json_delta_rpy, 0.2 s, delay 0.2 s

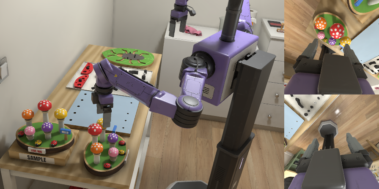R 397 -150 358, 0 0 -100, 0 -100 0, 94. L 267 558 213, 0 0 -100, 85 -53 0, 87. Camera -463 1342 983, 49 -70 -52, -79 -61 8

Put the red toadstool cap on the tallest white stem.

{"left": {"position": {"x": -15.2, "y": -8.1, "z": 4.3}, "grip": 0.99}}
